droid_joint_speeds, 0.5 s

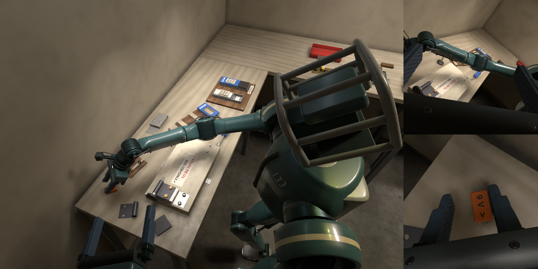R joints 66 9 -54 54 -133 60 6, 709 -45 61, 57 29 -77, 48 -88 2, 42. L joints 58 42 -3 90 -56 87 -13, 461 228 425, 12 -99 -7, -93 -13 33, 110. Torso joints 387. Base. Camera 280 416 894, 8 -67 -74, -100 -10 -1

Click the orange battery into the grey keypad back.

[-0.08, 0.00, -0.01, -0.09, 0.00, -0.14, -0.04, 0.62, 0.00, 0.00, 0.00, 0.00, 0.00, 0.00, 0.00, 0.00, 0.000, 0.000, 0.000, 0.000]
